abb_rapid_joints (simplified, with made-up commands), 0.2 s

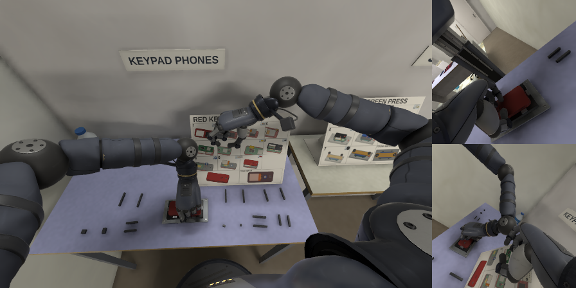R joints 65 68 -64 121 112 -53 -30, 423 -151 223, -2 26 -96, 29 93 25, 10, tips 17 30 107, 18 65 107, 7 44 74, -10 40 66, -21 39 60. L joints 83 5 -114 85 118 -84 -124, 358 1 25, 0 0 -100, 96 -30 0, 6, tips 17 -31 102, 19 -62 103, 7 -44 72, -10 -41 64, -21 -39 58. Torso joints 697. Base. Head -19 49. Camera 122 -26 607, 62 -21 -75, -32 -95 0
T_ROB_R: MoveAbsJ [65.3,68.4,-64.0,120.7,111.9,-52.6,-29.6], v10, fine, tool0;
T_ROB_R: g_MoveTo 9.5;
T_ROB_R: Set_thumb [17.2,29.6,106.5];
T_ROB_R: Set_index [17.6,64.8,107.5];
T_ROB_R: Set_middle [6.5,43.5,74.1];
T_ROB_R: Set_ring [-9.6,40.5,65.7];
T_ROB_R: Set_little [-21.1,38.7,59.7];
T_ROB_L: MoveAbsJ [83.1,4.5,-113.7,84.5,118.2,-83.8,-124.0], v10, fine, tool0;
T_ROB_L: g_MoveTo 6.2;
T_ROB_L: Set_thumb [16.8,-31.4,102.3];
T_ROB_L: Set_index [18.6,-61.5,102.7];
T_ROB_L: Set_middle [6.7,-43.6,71.7];
T_ROB_L: Set_ring [-9.8,-40.8,63.5];
T_ROB_L: Set_little [-21.2,-39.3,57.5];
Set_torso [696.9];
Set_base [0.0,0.0,0.0];
Set_head [-18.9,48.7];

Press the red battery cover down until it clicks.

T_ROB_R: MoveAbsJ [65.4,68.5,-64.0,120.9,111.9,-52.6,-29.5], v10, fine, tool0;
T_ROB_R: Set_thumb [17.1,29.6,106.5];
T_ROB_R: Set_index [17.6,64.7,107.4];
T_ROB_R: Set_middle [6.5,43.6,74.2];
T_ROB_R: Set_ring [-9.7,40.8,64.9];
T_ROB_R: Set_little [-20.8,38.7,59.7];
T_ROB_L: MoveAbsJ [83.6,5.0,-113.0,85.4,118.4,-84.3,-123.2], v40, fine, tool0;
T_ROB_L: g_MoveTo 18.8;
T_ROB_L: Set_thumb [17.0,-23.1,105.9];
T_ROB_L: Set_index [17.1,-69.8,107.2];
T_ROB_L: Set_middle [5.8,-43.6,73.4];
T_ROB_L: Set_ring [-9.9,-40.8,64.7];
T_ROB_L: Set_little [-20.7,-39.3,58.8];
Set_head [-18.8,48.7];
